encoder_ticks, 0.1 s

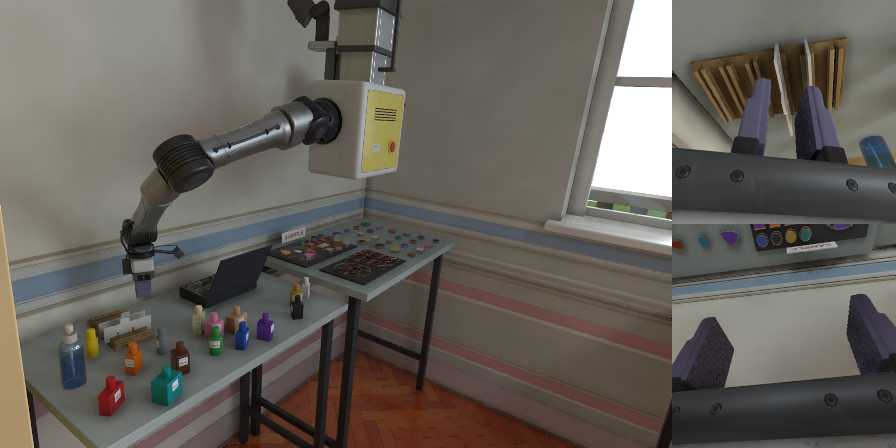R joints 120 74 -84 140 -57 105 -109, 281 -300 1442, 0 0 -100, 0 100 0, 94. L joints 30 75 -72 90 74 -50 78, 353 538 951, 0 -1 -100, -86 50 0, 24. Torso joints 585. Base. Camera -643 1210 1476, 48 -84 -26, -85 -52 7
3417,2886,1090,3638,1400,3243,809,94,2393,2900,1227,3069,2888,1474,2933,24,585,0,0,2048

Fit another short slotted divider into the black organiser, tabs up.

3417,2885,1090,3638,1400,3243,809,94,2376,2902,1244,2965,2970,1501,2898,24,585,0,0,2048
